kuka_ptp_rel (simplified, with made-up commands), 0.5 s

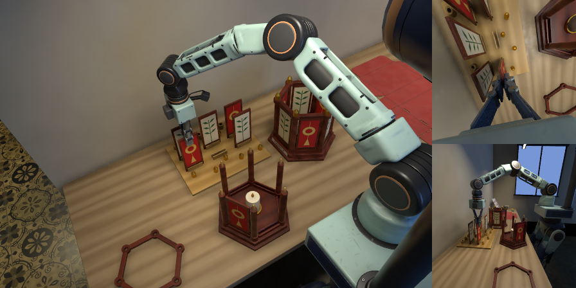R joints -4 61 34 69 -34 60 -49, 607 241 170, 0 1 -100, -100 0 0, 5. Torso joints 431. Base. Camera -135 446 984, 61 -25 -75, -48 -87 -10

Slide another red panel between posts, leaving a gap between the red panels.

PTP_REL {A1 3.37, A2 -8.33, A3 1.43, A4 10.03, A5 1.83, A6 -1.22, A7 1.25}
GRIP(0.0)
